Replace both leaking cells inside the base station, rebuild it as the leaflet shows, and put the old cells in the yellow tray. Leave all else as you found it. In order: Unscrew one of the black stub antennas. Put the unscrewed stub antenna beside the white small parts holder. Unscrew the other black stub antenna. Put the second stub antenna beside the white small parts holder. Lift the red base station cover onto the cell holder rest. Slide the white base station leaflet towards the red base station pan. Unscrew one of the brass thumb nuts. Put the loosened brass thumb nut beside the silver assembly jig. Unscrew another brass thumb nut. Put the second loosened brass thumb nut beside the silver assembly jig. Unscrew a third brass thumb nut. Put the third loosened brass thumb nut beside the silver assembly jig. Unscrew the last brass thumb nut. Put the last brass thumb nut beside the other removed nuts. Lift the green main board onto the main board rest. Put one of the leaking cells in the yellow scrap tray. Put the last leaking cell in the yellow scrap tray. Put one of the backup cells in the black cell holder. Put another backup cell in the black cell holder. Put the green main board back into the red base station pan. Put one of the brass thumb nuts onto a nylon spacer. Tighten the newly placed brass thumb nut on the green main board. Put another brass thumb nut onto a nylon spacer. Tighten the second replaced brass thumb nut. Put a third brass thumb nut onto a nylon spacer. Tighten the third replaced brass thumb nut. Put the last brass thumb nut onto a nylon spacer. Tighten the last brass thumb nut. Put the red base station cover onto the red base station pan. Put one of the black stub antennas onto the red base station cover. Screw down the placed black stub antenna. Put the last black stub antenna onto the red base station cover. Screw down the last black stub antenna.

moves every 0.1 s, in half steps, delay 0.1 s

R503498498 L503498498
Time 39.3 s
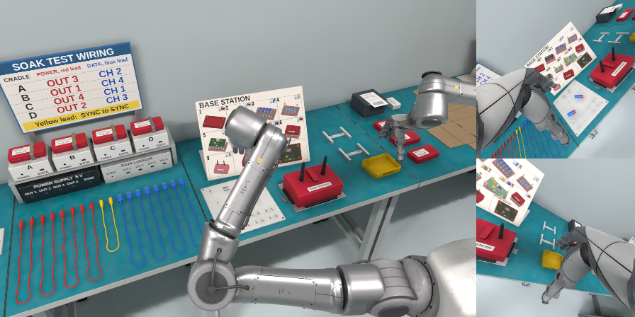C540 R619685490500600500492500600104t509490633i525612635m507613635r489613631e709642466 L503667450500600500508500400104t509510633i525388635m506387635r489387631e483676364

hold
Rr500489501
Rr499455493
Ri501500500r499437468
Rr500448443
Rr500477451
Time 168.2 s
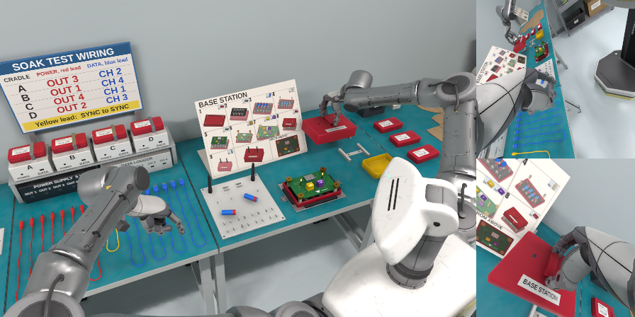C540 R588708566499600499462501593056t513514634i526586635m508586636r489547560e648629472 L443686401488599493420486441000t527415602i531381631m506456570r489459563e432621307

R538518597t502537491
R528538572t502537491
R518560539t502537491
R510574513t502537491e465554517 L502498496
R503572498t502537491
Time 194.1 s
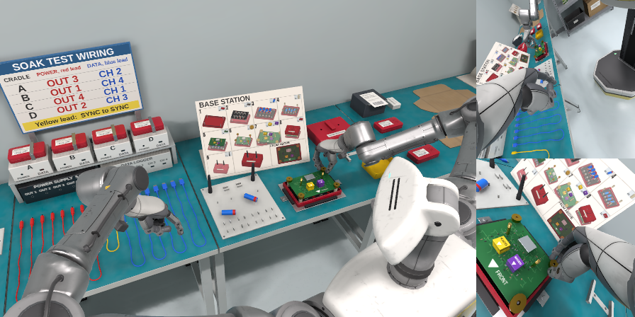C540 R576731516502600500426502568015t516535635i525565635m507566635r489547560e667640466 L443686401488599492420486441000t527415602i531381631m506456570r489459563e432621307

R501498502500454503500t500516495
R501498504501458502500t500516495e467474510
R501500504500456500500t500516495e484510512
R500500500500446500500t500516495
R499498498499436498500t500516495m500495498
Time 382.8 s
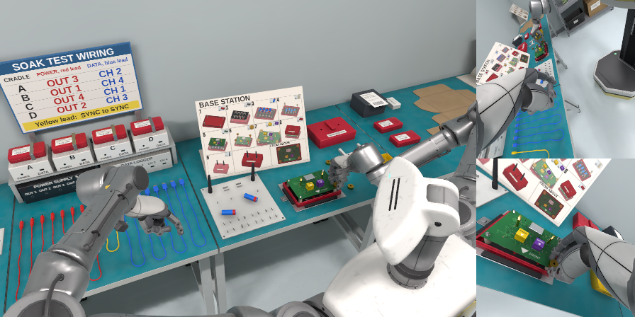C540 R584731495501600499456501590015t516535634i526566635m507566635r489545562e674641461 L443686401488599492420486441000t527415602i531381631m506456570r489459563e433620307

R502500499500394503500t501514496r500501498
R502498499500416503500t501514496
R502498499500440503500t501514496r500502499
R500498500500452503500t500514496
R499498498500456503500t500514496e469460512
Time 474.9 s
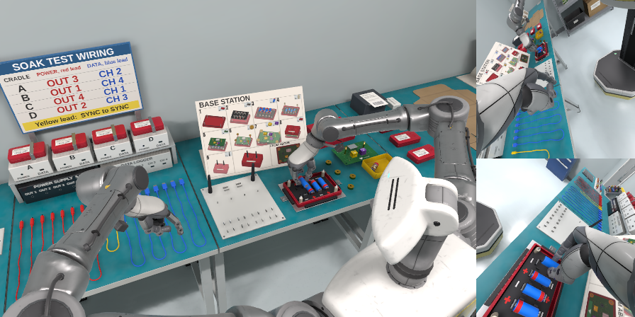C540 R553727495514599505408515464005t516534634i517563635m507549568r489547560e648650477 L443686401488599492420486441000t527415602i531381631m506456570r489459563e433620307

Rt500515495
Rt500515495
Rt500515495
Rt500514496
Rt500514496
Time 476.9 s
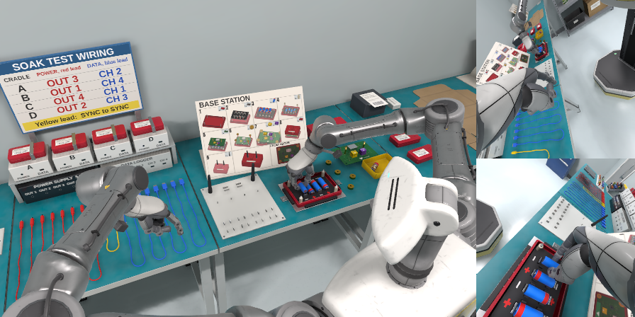C540 R552734495514599505408515465005t516534634i517563635m507549568r489547560e647653478 L443686401488599492420486441000t527415602i531381631m506456570r489459563e433620307

R502510499t500515495
R500510497t500515495
R502512499t500515495
R502508499t500514496
Rt500514496
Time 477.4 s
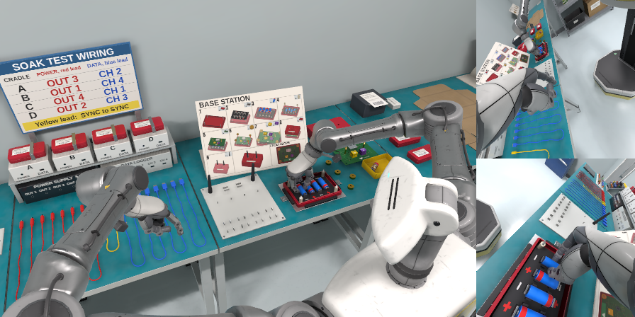C540 R552737495514599506407515466005t516534634i517563635m507549568r489547560e647654478 L443686401488599492420486441000t527415602i531381631m506456570r489459563e433620307

Rt500515496
Rt500515496i502487496
Rt500515496
Rt500513496i502489496
Rt500505499i501496499
R504504499t500500499i500501500
R502502499t500499500
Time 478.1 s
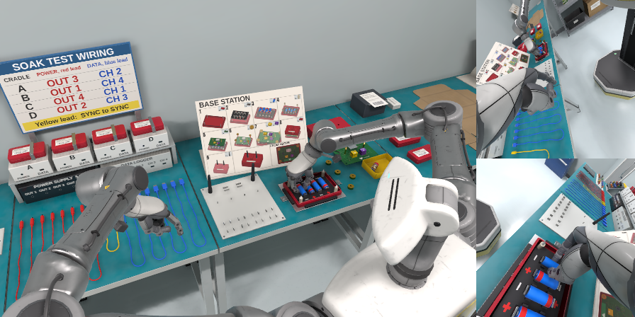C540 R552737495514599506407515466006t516534634i517563635m507549568r489547560e646654478 L443686401488599492420486441000t527415602i531381631m506456570r489459563e433620307

R500502497t500499500i500501500
R500496497t500499500i500502500
R502486499t499497500i499503500
R503468500496500508500t499495500i499504500
R506452501493500518500i499504500m500500501
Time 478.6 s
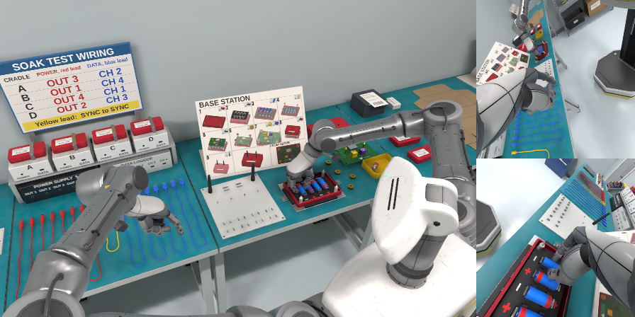C540 R552735495514599505407515466010t515531634i517565635m507549568r489547560e648653478 L443686401488599492420486441000t527415602i531381631m506456570r489459563e433620307

R510450500493500521500t500499500i500504500m500499505r500498505
R508456501493500518500t500502500i500503500m500499504r500497507
R504472502494500512500m499499508r500497507
Rm499500505r500499506
Rm499501504
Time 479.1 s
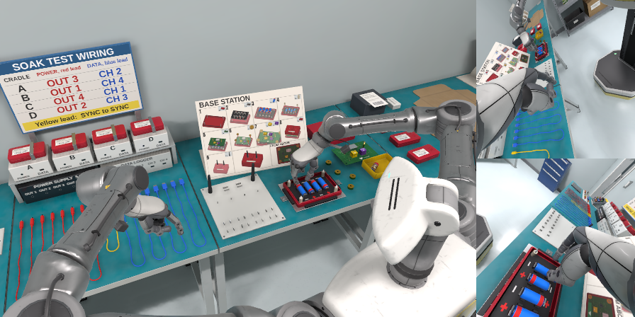C540 R553725495500600501406500465013t515529634i517571635m507547573r489544567e654652475 L443686401488599492420486441000t527415602i531381631m506456570r489459563e433620307

Rm500500502
Rm500500502r500500501
Rm500500502
Rm500500502
Rm500500502
hold
Rt500498501i500504501m500500503
Rt498487502i500517502m499501518
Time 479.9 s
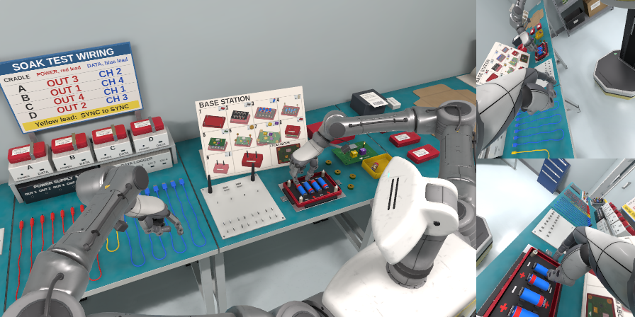C540 R553725495500600500406500466013t515530634i517571635m507547580r489544571e654652475 L443686401488599492420486441000t527415602i531381631m506456570r489459563e433620307

Rt495473502i503528502m498520542
Rt495466499i506532499m498546549
Rt496474496i506523497m499557534
Rt498486497i506512497m502546512
hold
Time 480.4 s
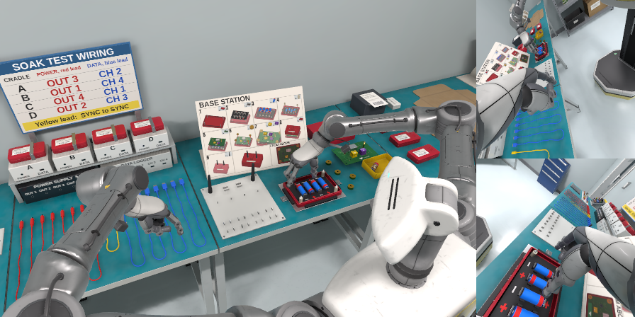C540 R553725495500600500406500466095t509492634i523609636m505598636r489544571e654652475 L443686401488599492420486441000t527415602i531381631m506456570r489459563e433620307

hold
R507472502500504500500t500501500i501503499m501500499e505486496
R517450512500510500500t501504501i501500500m500495500e511470491
R543456540500530500500t501507501i500496499m500492500
R569478566500550500500t501509500i500493499m500490500
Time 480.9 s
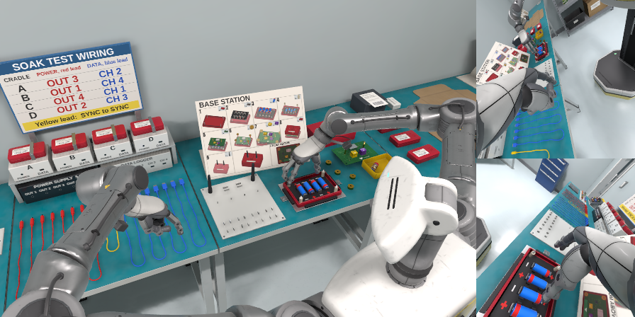C540 R555719497500600500404500471099t509493634i526607637m507609635r489544571e658647473 L443686401488599492420486441000t527415602i531381631m506456570r489459563e433620307

R585492583500560500500t502510500i500494499m500489500
R589498588501564502500t502510500i500494499m500489500
R587502587500564500500t502510500i500492500m500489500
R587502587502564499500t502510500i500490500m500489500e534490476
R586500588502564499500t502510500i500490500m500490500e527490479
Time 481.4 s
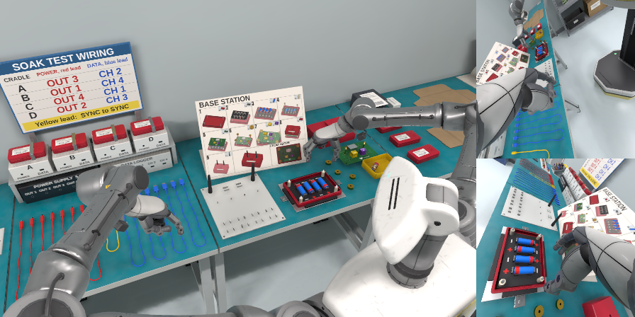C540 R576718519499600499403500525068t512509634i525595635m507591635r489544571e671644464 L443686401488599492420486441000t527415602i531381631m506456570r489459563e433620307

R587500587503564500500t502510500i500489500m500490500e521494484
R587500587503564500500t502510500i500489500m500489500
R587500587502564499500t501509500i500489500m500495500
R587502587502566499500t501508500i500495500m500495500
R583504585503564498500t500502500i500495500m500497500
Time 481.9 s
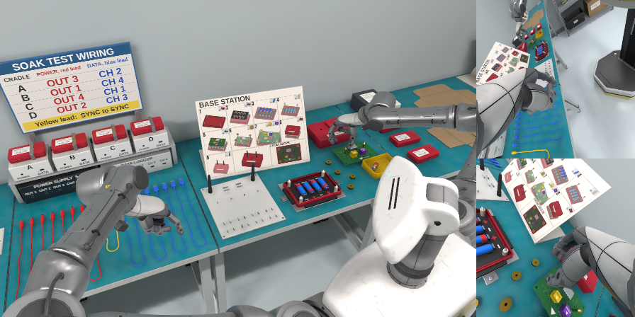C540 R599718542499600499433500574037t514524634i525577635m507577635r489544571e675644461 L443686401488599492420486441000t527415602i531381631m506456570r489459563e433620307

R570514570503552498500t500502500
R553526552503540498500t500502499i500497499m500498499
R530534530502524499500t500500501i500499500m500499500
R511534511t500501500i500499500m500499500
R500522500t500506499i500497500m500497499r500500499
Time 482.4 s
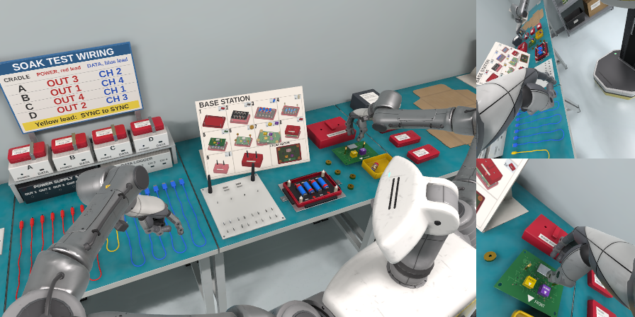C540 R613724556500600499464501593031t515527634i525574635m507573635r489544571e674649463 L443686401488599492420486441000t527415602i531381631m506456570r489459563e433620307

Rt500501500i501500500m500501500r500500501e492502506
Ri500501500r500500501
hold
hold
R498516497
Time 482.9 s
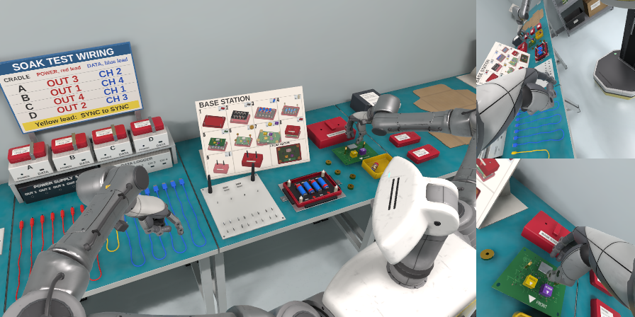C540 R613726556500600500463500593029t515528634i525573635m507574635r489544572e673648464 L443686401488599492420486441000t527415602i531381631m506456570r489459563e433620307

R495532496
R498536497
R499530498501500502500
R499526496
R499522496
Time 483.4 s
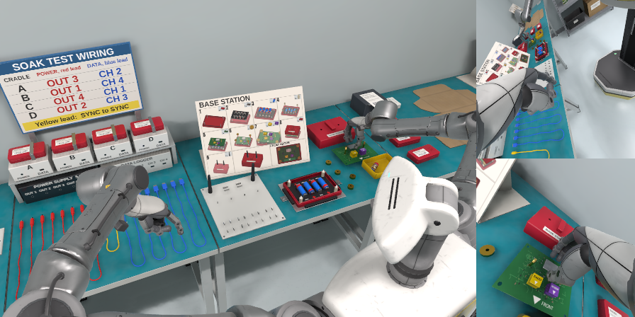C540 R613734556500600500463500593030t515528634i525573635m507574635r489544572e672652465 L443686401488599492420486441000t527415602i531381631m506456570r489459563e433620307

R500512497
hold
hold
hold
Rt501504500i500497500m500497500
Rt501506500i500496500m500495500
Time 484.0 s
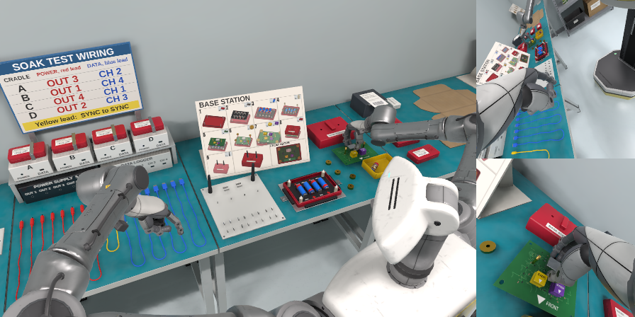C540 R612737556500600500463500593028t515529634i525573635m507573635r489544572e672653465 L443686401488599492420486441000t527415602i531381631m506456570r489459563e433620307

Ri500496500
Rt500502500i500496500m500495500
Ri500499500m500499500
Rt501514496i499494498m500494497r500500498
Rt503527490i498489496m499489495r500500497
Rt504535485i498484495m499484493r500500497
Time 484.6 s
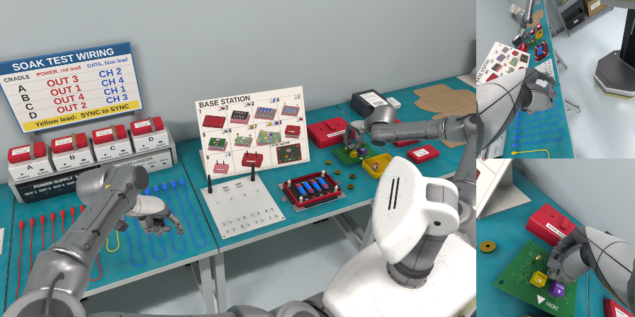C540 R612737556500600500463500593019t516534634i525569635m507569635r489544570e672653465 L443686401488599492420486441000t527415602i531381631m506456570r489459563e433620307

Rt504534485i498484494r500500497
Rt504533486i498483494r500500497
Rt503533486m499484493r500500497
Rt503533486r500500497
R499492498t503533486r500501497
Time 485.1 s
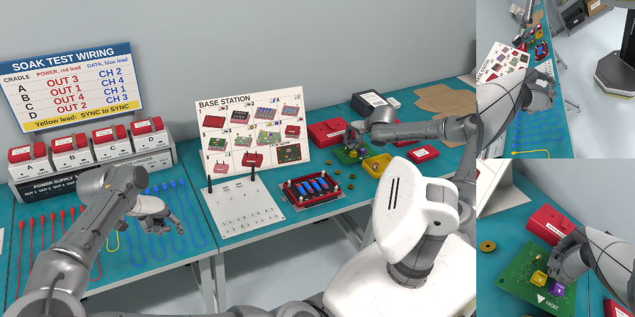C540 R612737556500600500463500593018t516534634i525569635m506569635r489544565e672653465 L443686401488599492420486441000t527415602i531381631m506456570r489459563e433620307

R500484497t503533486r500501497
R500472497t503533486r500501497
R500460497t503533486
R499446498t503533486r500501498
R499434498t503533486r500502499
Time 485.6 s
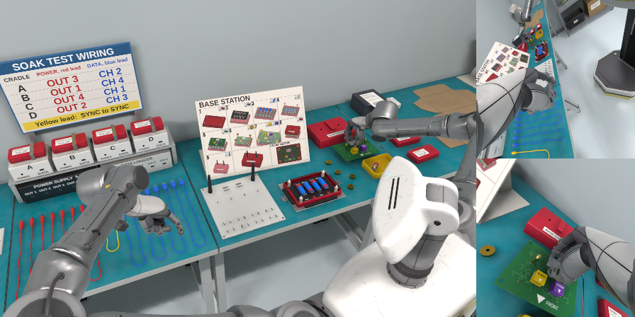C540 R613731556499600500463499593018t516534634i525569635m506569635r489545561e673651464 L443686401488599492420486441000t527415602i531381631m506456570r489459563e433620307

R500436497t503533486
R500448497t503533486e498476497
R499468498t503533486
R500484497t503533486
Rt503533486
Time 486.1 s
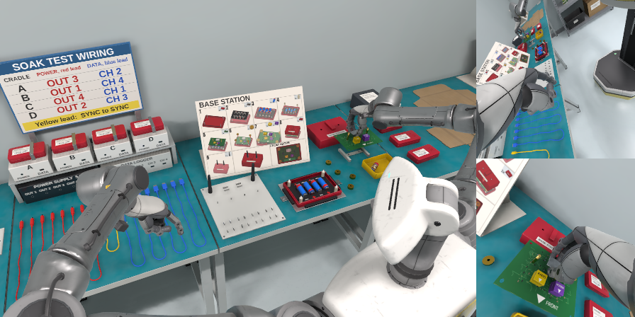C540 R612719556500600500463499593018t516534634i525569635m506569635r489547560e674645462 L443686401488599492420486441000t527415602i531381631m506456570r489459563e433620307

Rt503533486
Rt503533486
R490496487t503533486
R472496471t503533486
R452498451t503533486
R433498430t502533486
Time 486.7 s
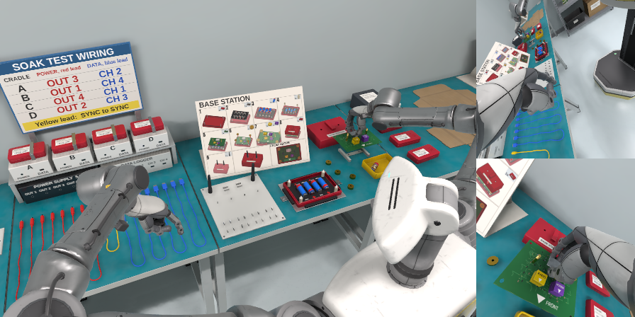C540 R609719552500600501463499593018t516534634i525569635m506569635r489547560e675645462 L443686401488599492420486441000t527415602i531381631m506456570r489459563e433620307

R422498419t502533486
R418498414t502533486
R417498415t502533486
R417500415t502533486e475504520
R419500416t502533486e466504524
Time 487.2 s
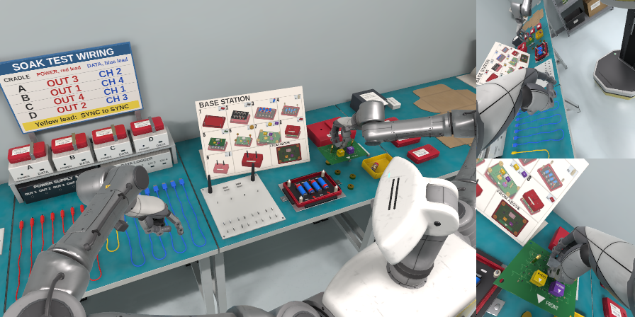C540 R588719532500600501464499593018t516534634i525569635m506568635r489547560e673646464 L443686401488599492420486441000t527415602i531381631m506456570r489459563e433620307

R418498414t502533486
R419498416t502533486
R421498417t502533486
R431506427t502533486
R446518443t502533486
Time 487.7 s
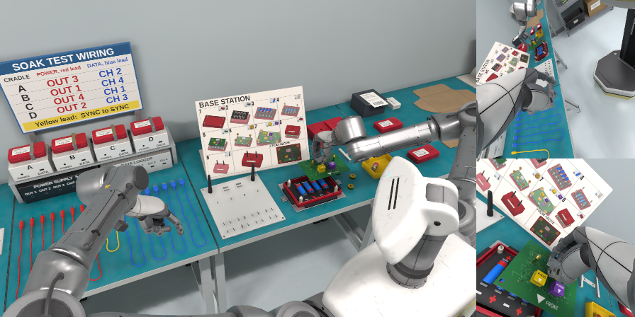C540 R567719510500600501464499593018t516534634i525569635m506568635r489547560e663650471 L443686401488599492420486441000t527415602i531381631m506456570r489459563e433620307

R466528463t502533486e460520521
R485532481t502533486
R497524492t502533486
R502512499t502533486
Rt502533486
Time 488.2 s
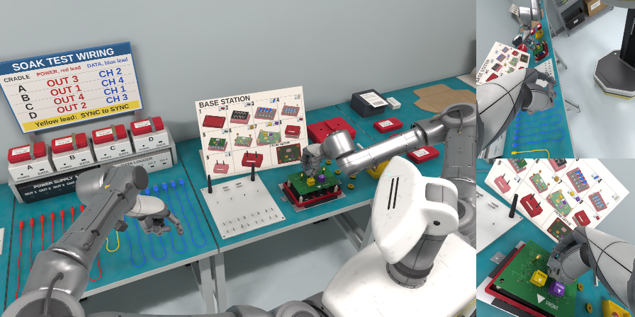C540 R561726504500600500463499593018t516534634i525569635m506568635r489547560e658654474 L443686401488599492420486441000t527415602i531381631m506456570r489459563e433620307

Rt501533486
Rt501533486
Rt501533486
Rt501533486
Rt501533486
Rt501533486
R500502497t501533486
R502508496499498498500t501533486
R502512496t501532486
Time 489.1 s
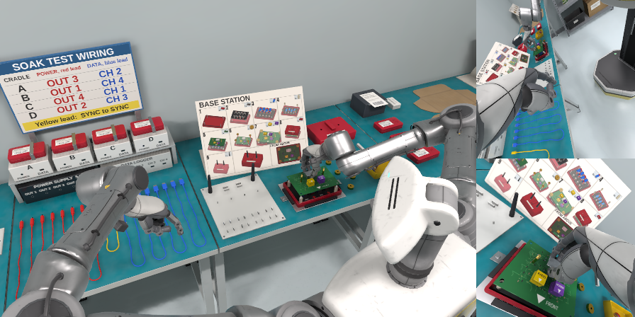C540 R561727504500600500463500593018t516534634i525569635m506568635r489547560e658655474 L443686401488599492420486441000t527415602i531381631m506456570r489459563e433620307

R502512499t501532486
R502510499t501533486
R502510499t501532486
R502510499t501532486
R500508497t501532486
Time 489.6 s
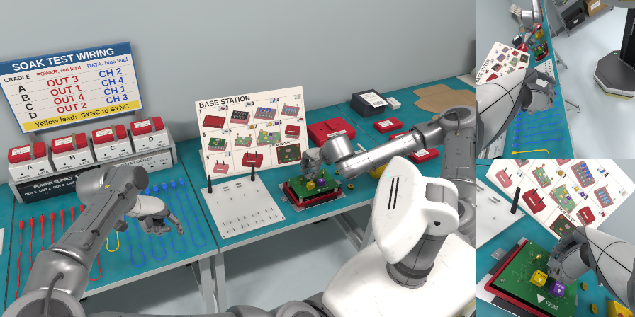C540 R561730504500600500463500593018t516534634i525569635m506568635r489547560e657656474 L443686401488599492420486441000t527415602i531381631m506456570r489459563e433620307

R500506497t501532486
Rt501532486
Rt501532486
Rt500532486
Rt500532486
Rt500532486
Rt500532486
Rt500517495i499491498m500492497
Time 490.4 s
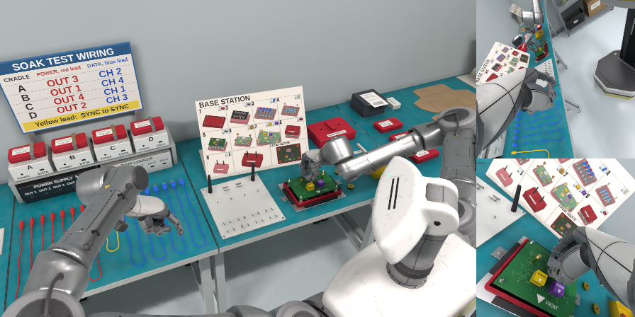C540 R561731504500600500463500593018t516534634i526569635m507569635r489547560e657657474 L443686401488599492420486441000t527415602i531381631m506456570r489459563e433620307

R502498499t500499500i500499500m500499500
Ri500501500m500501500
R502496499
R502484499t500501500i500501500m500501500
R502460499t500500499i500501500m500501500
R510442500501488502500t500497500i500504500m500504500
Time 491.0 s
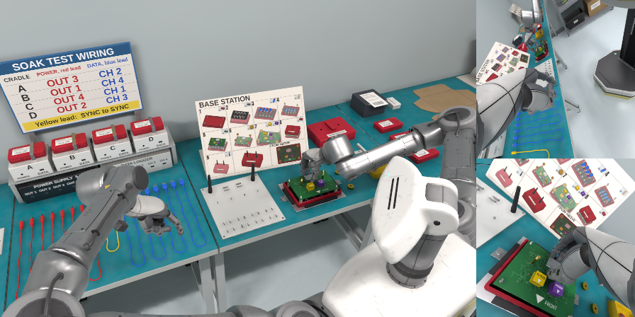C540 R561728504500600500463500593022t516532634i526571635m507571635r489547560e658655474 L443686401488599492420486441000t527415602i531381631m506456570r489459563e433620307

R526440505500472500500t499495500r500499503
R551454511500448500500i500502500m500502500r500499506
R575478518499426498500r500499506
R583494522498418501500r500499506
R574498521500426503500r500498504
